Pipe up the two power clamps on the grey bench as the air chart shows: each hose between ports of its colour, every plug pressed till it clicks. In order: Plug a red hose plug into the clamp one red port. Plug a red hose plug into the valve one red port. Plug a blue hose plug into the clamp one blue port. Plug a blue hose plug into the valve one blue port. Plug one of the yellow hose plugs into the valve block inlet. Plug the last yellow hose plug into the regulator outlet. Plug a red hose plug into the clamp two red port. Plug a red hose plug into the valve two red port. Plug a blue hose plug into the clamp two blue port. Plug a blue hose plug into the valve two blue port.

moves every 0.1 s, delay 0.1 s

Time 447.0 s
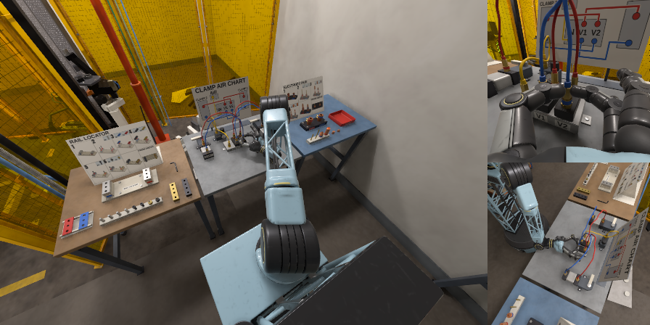C550 R501707486428499570570500572006t500482658i530595676m500512660r470595676e532598405

hold
R500498499
hold
hold
R500499500t500510495m500484491
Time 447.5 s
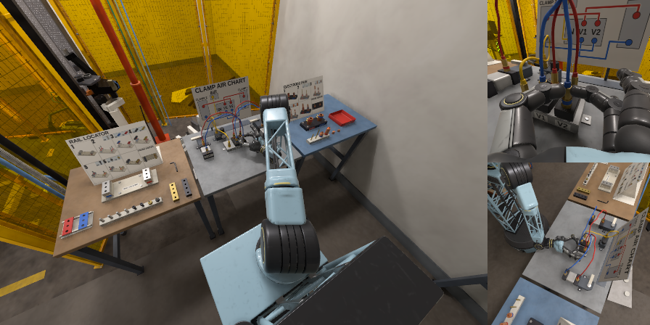C550 R501707486428500570570501572006t500483658i530595676m500512660r470595676e532597404

R500500500t500500499m500499500
Rt500499500m500501500
R500500500t500499500
Rt500499500m500501500
Rt500498500m500501500
Rt500494500i500502499m500506500r500502499
R501500499t500491500i500514493m500511499r500515491
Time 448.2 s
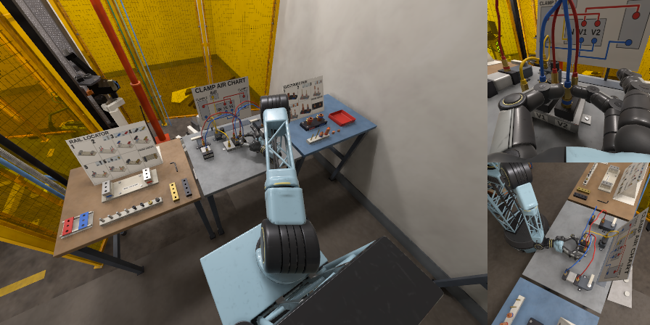C550 R501707486428500570570501572010t500480658i530595676m500514661r470595676e532597404

R508498492t500490500i500517491m500512499r500517490
R517495484499501499500t500494500i500520488r500516490
R522492479494503497500i500517488m500504500r500514490
R522488478488504494500i500512491r500512491
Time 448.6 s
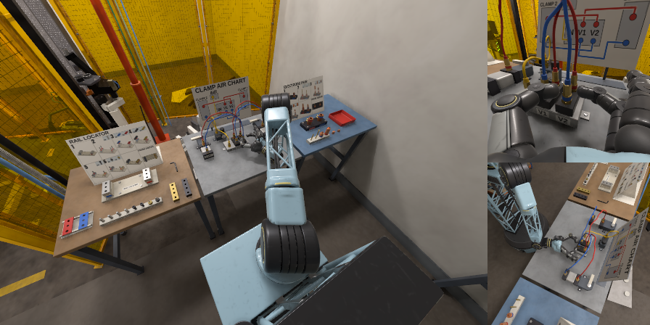C550 R506706481429502571571501571031t500471658i530614665m500526660r470613666e534592403

R521485479485505492500i500507494r500509493e490448484
R520482479484504490500t500501500r500505496
R519477479484501488500t500501500i500502498r500503498
R520472479485499487500
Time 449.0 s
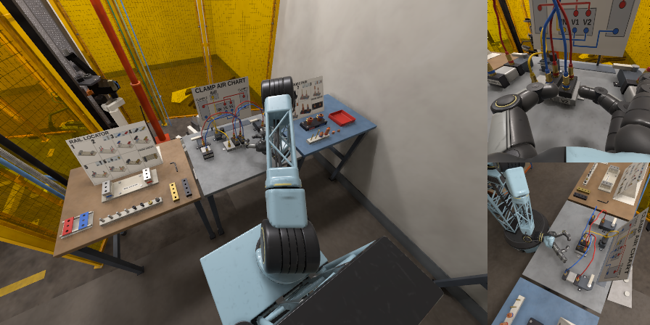C550 R515700472436526572576507565032t500471658i530624658m500526660r470623658e531569394

R524469478490495486500
R525471478495491487500
R518482487497492491500
R507493496
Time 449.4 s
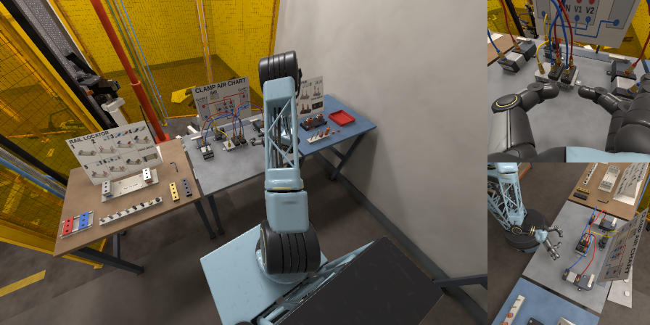C550 R524689464437544564572502569032t500471658i530624657m500526660r470625657e529554386

hold
hold
hold
hold
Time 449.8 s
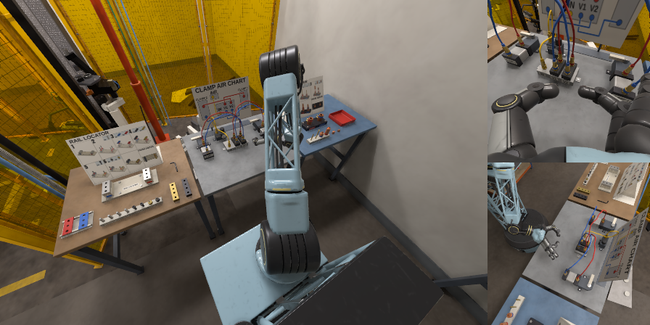C550 R525688462437547561570501572032t500471658i530624657m500526660r470625657e529552384

hold
hold
hold
hold
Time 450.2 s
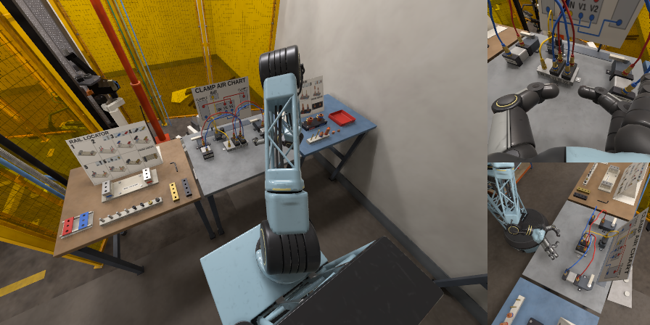C550 R525688462437547561570501572032t500471658i530624657m500526660r470625657e529552385

hold
hold
hold
hold
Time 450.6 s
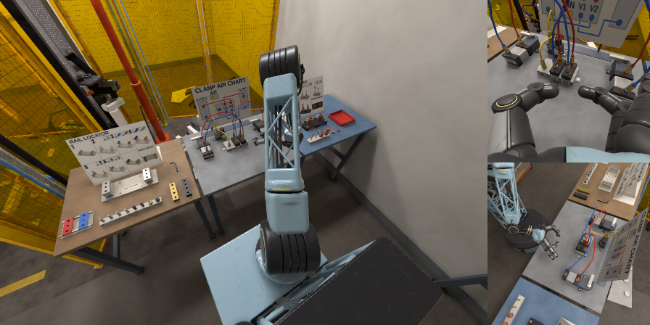C550 R525688462437547561570501572032t500471658i530624657m500526660r470625657e529552385

done
